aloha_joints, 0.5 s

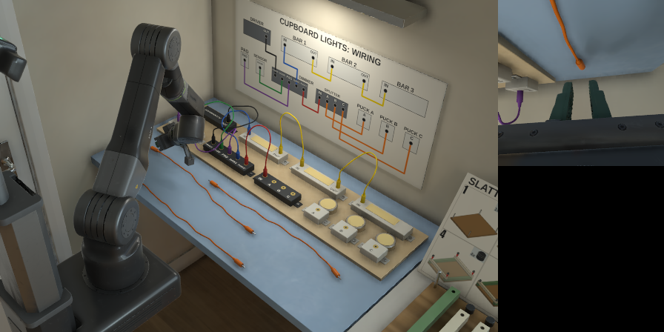R joints -25 54 84 80 42 57, 511 363 67, 8 77 -63, -99 10 0, 21. Torso joints 503. Camera -469 -954 1233, 57 54 -61, 69 -72 1
[-0.439, 0.948, 1.472, 1.396, 0.739, 0.996, 0.19, 0.503]

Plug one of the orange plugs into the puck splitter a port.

[-0.424, 0.993, 1.511, 1.634, 0.751, 0.805, 0.19, 0.503]
